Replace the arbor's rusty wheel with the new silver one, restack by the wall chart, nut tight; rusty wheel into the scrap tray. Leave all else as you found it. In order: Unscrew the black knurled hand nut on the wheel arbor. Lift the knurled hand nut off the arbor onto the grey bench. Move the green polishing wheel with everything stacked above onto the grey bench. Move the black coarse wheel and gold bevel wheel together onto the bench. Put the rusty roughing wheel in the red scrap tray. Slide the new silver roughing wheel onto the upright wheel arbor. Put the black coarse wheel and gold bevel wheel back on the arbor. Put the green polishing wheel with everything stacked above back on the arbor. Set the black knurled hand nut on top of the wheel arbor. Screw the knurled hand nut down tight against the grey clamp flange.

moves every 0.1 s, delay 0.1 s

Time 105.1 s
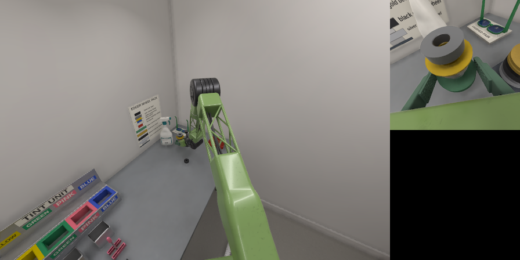C533 R467686495444550566576500565081e512550410 E493533

R516451511
R516452512500499501500
R520456515500498501500
R525460519
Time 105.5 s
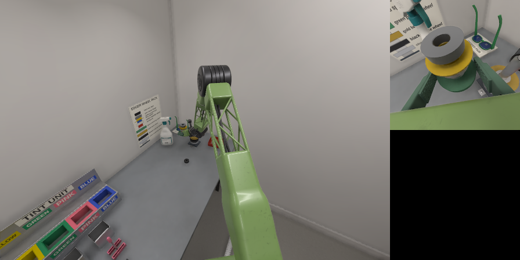C533 R476663502442550564574500567081e523533401 E493533

R529471523501498500500
R532482524501497500500
R534495525500497500500
R531503523500497500500
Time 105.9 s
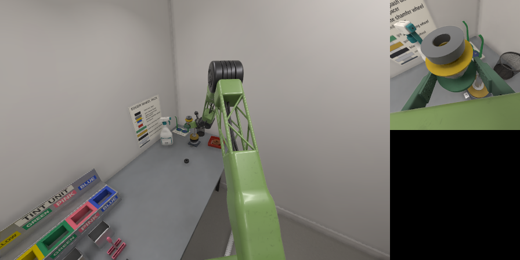C533 R488655511440550562572500570081e532531400 E493533

R522504517
R514504510
R506501504
hold
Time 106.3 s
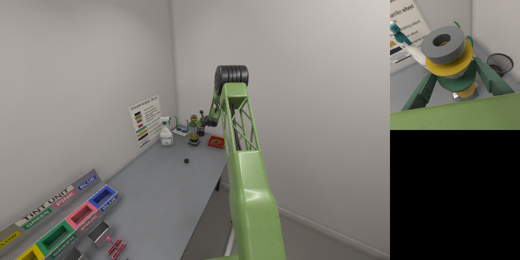C533 R496657517438550561570500571081e539537404 E493533

hold
hold
R500505500
R500510500
R500514500500499501500
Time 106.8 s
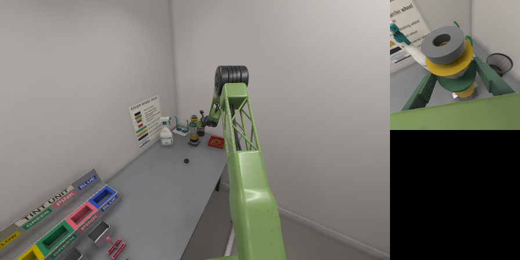C533 R496658518439550561570500571081e539538406 E493533

R500514500
R501516500
R500517500
R500520500
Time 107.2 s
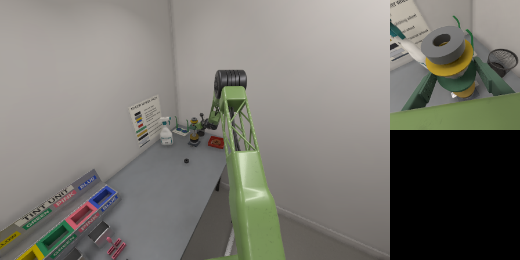C533 R497664518438550560570500572081e540542408 E493533

R500525500
R500526500
R499526500
R500524500
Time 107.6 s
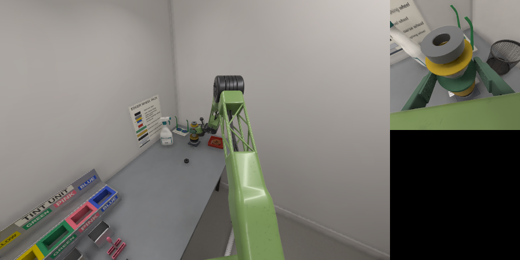C533 R497676518438550560570500572081e539551414 E493533

R500521500
R500514500
R500508500
R499502500
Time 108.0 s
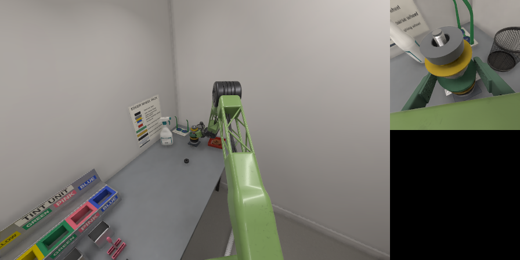C533 R497684518438550560570500572081e539556417 E493533

R499502500
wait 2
R499502500500500500517
R499501500
hold
